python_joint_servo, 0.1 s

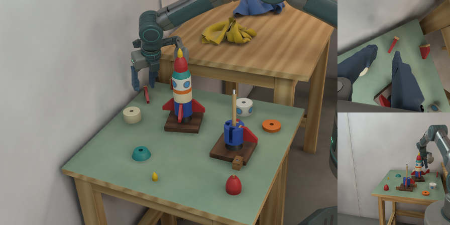R joints -14 55 61 -21 56 -110, 778 106 81, 23 -25 -94, -72 -69 1, 41. Torso joints 80. Base. Camera 151 1320 823, 36 -77 -54, -92 -38 -7
arm.servo_j([-0.237, 0.957, 1.071, -0.363, 0.971, -1.912])
arm.gripper.move(0.041)
torso.move(0.080)
base.move(0.000, 0.000, 0.000)

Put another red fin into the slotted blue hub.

arm.servo_j([-0.237, 0.959, 1.076, -0.371, 0.963, -1.900])
